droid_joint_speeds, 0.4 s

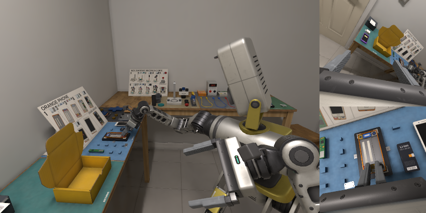R joints -36 51 71 117 -128 92 25, 272 -624 815, 44 -43 -79, -70 -72 0, 12. L joints 70 27 -26 124 -111 88 52, 427 41 1034, 56 -71 -42, -57 -70 43, 110. Torso joints 206. Camera 686 258 1322, -58 -74 -34, -78 62 -2

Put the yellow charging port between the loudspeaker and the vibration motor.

[0.00, 0.00, 0.00, 0.00, 0.00, 0.00, 0.00, 0.75, 0.00, 0.00, 0.00, 0.00, 0.00, 0.00, 0.00, 0.00, 0.000]
